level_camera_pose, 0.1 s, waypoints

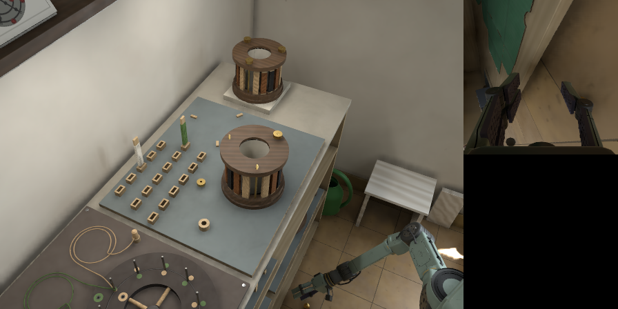R 305 1845 892, -78 61 -16, 60 79 12, 60. Base. Camera 1916, 0 72 70, 100 0 0
R576961473422561484560579512060 B500500500

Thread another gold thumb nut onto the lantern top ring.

R580961473443582495582558505060
